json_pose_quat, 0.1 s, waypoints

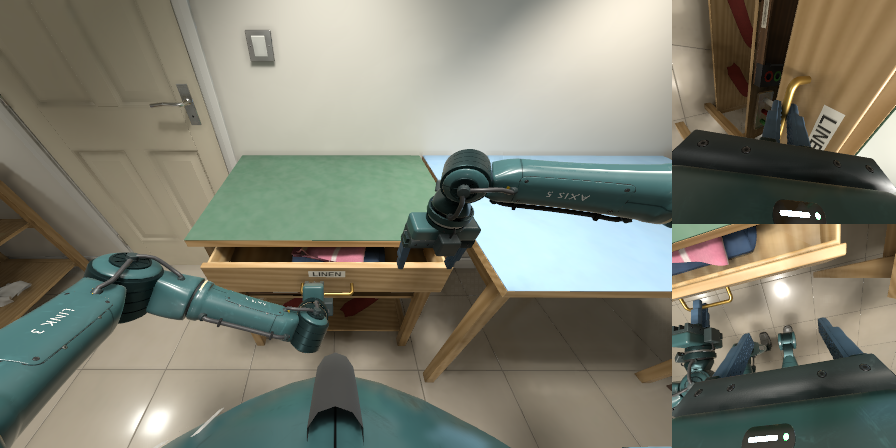R 424 -185 215, 7 1 -100, 1 -100 -1, 90. L 472 52 22, 77 1 -64, 64 1 77, 10. Base. Head 0 41. Camera 113 0 593, 75 0 -66, 0 -100 0
{"right": {"position": [0.424, -0.185, 0.215], "rotation": [0.003, -0.999, -0.003, -0.033], "gripper": 0.090}, "left": {"position": [0.472, 0.052, 0.022], "rotation": [0.300, 0.637, 0.643, 0.303], "gripper": 0.010}, "base": [0.000, 0.000, 0.000], "head": [-0.002, 0.721]}

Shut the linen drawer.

{"left": {"position": [0.492, 0.052, 0.022], "rotation": [0.302, 0.636, 0.643, 0.302], "gripper": 0.000}}
